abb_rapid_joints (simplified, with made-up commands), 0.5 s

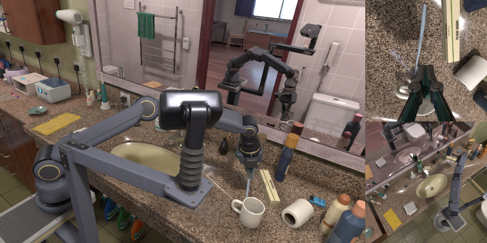R joints 37 57 -30 50 -143 -64 -93, 547 -467 1040, 29 -14 -95, 45 -85 26, 0. Camera -128 -589 1594, 74 46 -49, 56 -82 6
MoveAbsJ [37.5,56.5,-30.2,49.7,-143.0,-64.0,-93.4], v10, fine, tool0;
g_MoveTo 0.0;

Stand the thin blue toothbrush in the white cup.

MoveAbsJ [39.9,61.1,-28.9,44.4,-139.6,-66.7,-86.9], v60, fine, tool0;
g_MoveTo 32.0;
